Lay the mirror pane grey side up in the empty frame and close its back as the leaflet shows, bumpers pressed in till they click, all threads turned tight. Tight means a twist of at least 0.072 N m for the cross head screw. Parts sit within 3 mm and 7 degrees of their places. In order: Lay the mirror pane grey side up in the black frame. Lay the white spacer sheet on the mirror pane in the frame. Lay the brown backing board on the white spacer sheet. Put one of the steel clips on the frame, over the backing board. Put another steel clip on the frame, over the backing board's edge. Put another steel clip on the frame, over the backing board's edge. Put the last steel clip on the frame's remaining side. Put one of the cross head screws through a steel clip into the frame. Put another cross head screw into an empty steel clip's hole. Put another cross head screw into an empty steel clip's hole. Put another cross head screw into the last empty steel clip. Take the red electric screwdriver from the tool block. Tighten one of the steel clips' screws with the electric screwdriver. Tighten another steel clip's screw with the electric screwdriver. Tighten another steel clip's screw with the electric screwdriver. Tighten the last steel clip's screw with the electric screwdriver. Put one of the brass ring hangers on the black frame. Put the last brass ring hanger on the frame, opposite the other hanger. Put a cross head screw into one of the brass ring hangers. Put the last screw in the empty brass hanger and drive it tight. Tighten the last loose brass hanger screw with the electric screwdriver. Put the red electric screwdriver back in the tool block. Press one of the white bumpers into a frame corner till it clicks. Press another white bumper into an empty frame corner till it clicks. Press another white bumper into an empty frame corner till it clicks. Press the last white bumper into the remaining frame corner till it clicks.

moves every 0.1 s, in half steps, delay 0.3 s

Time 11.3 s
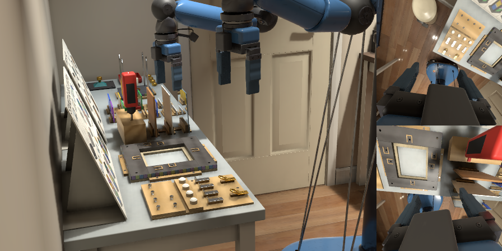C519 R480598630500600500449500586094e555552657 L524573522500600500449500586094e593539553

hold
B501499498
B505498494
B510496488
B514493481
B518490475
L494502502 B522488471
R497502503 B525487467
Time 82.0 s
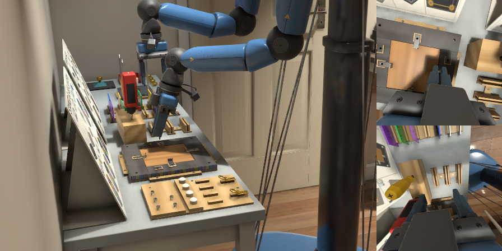C519 R467602661501600500596499527064e542559685 L469632616467594491476501597008e561561590

hold
hold
L500500500
L499504498
L497508497497500500500
L499506498
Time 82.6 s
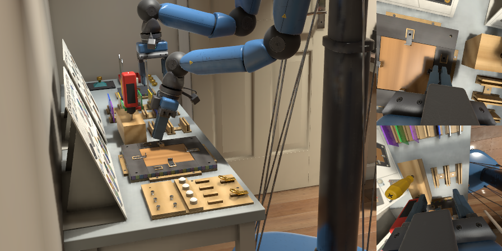C519 R467602661501600500596499527064e542559685 L469635618467594492476500597008e560560591

L500504500
L501504502
L501506502
L501508502
L503510500
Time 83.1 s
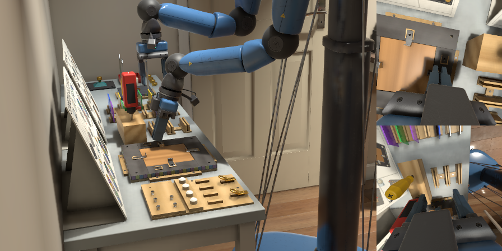C519 R467602661501600500596499527064e542559685 L469636618467594491476501597008e559560592

L503512500
hold
hold
L503500500
L503492500
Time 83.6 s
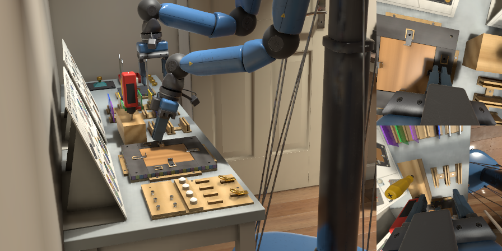C519 R467602661500600500596500527064e542559685 L469636618467594490476501597008e559560592

L498490501
L500494500
hold
hold
L502500499
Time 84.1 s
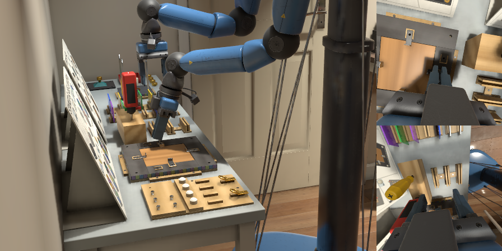C519 R467602661501600500596499527064e542559685 L469635618467594491476501597008e559560591

L499504498506500495500
L499508498511500488500
L500508500508500491500
L500506500
L501504502
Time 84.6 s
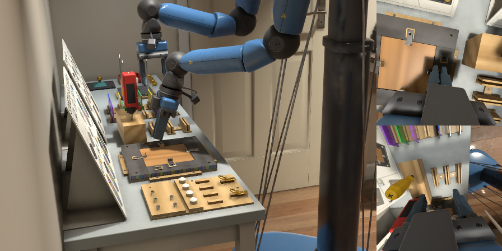C519 R467602661501600500596499527064e542559685 L469635618469595493476500597008e559560591

L501502502
L501504502
hold
L500502500
L500502500
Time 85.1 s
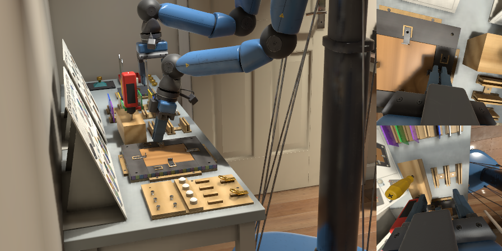C519 R467602661501600500596499527064e542559685 L469637618472596496476497597008e557560591

hold
hold
L500498500500500500510
hold
hold
hold
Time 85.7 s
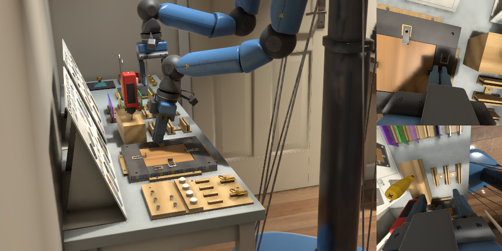C519 R467602661501600500596499527064e542559685 L469638618472596496476497597008e557560592

L500498500
L500482497
L501464489
L501470453
L499488413498498501500
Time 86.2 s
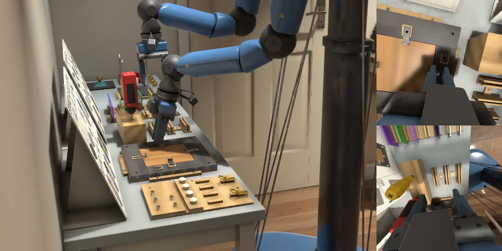C519 R467602661501600500596499527064e542559685 L469638618472596496476497597018e557560592

L499498390
L501502383498500504500
L500502382
L500502382497500503500
L498502383497500503500
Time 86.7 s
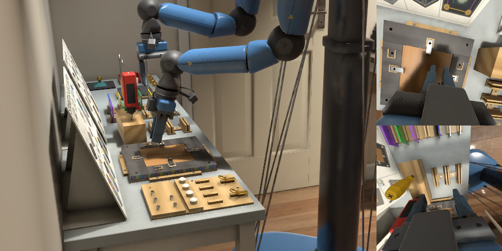C519 R467602661501600500596499527064e542559685 L469632601472596495476498597018e562561587

L498504383497500503500
L498502380497500503500
L498502380497500503500
L499502385495498504500
L500502392
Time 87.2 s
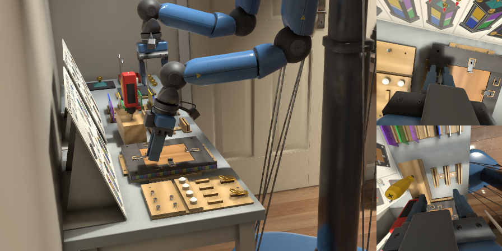C519 R467602661501600500596499527064e542559685 L469633569469595495476498597018e565561583

L499506419
L498510450498500501500
L500506477
L501502494
hold
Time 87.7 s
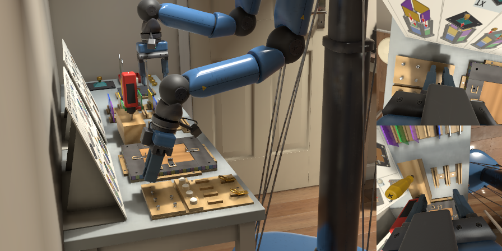C519 R467602661501600500596499527064e542559685 L469634539467594493476499597018e559560577

hold
hold
hold
L500520500500500500503
L498538501
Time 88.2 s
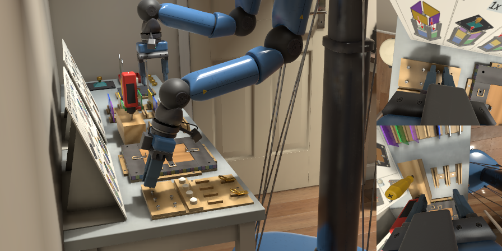C519 R467602661501600500596499527064e542559685 L469635537467594492476500597018e558560576

L500528500
L500508500
hold
hold
hold
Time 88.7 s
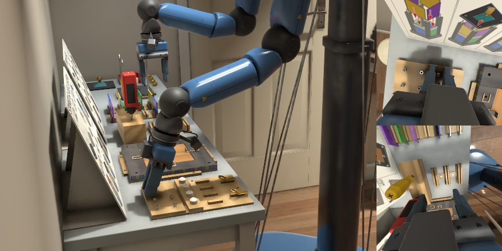C519 R467602661501600500596499527064e542559685 L469640536467594492476500597021e556559575

hold
L500500500500500500479
hold
hold
hold
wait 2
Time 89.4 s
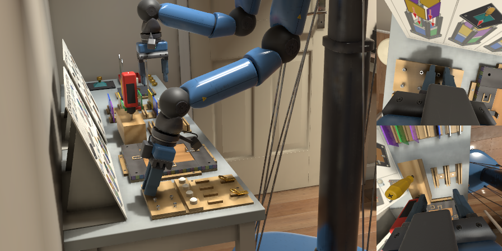C519 R467602661501600500596499527064e542559685 L469640537467594492476500597020e556559575

L500486500
L500466500
L497456515
L490458544
L481470572
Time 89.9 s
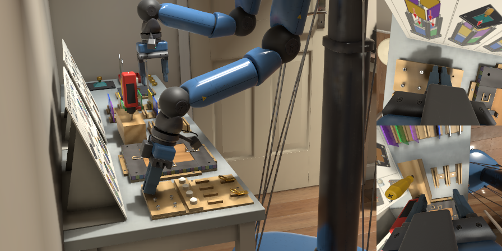C519 R467602661501600500596499527064e542559685 L469639536467594492476500597008e556560575

L475488593
L472498605
L470500609
L470500609
L471500608
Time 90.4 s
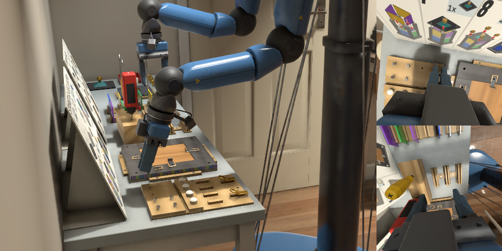C519 R467602661501600500596499527064e542559685 L465630551467594492476500597008e559560579

L473502604
L474504598
L479512576
L489522540
L497522513
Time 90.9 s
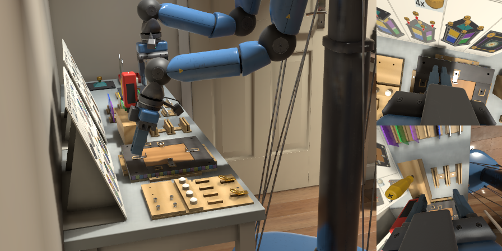C519 R467602661501600500596499527064e542559685 L457631581467594492476500597008e554560585

L501510502
hold
hold
hold
L499502498
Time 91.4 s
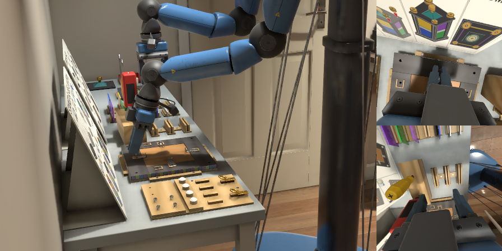C519 R467602661501600500596499527064e542559685 L454635592467594492476500597008e550558587

L499506498497500500500
L499506498
L500506500
L501504502
L501504502
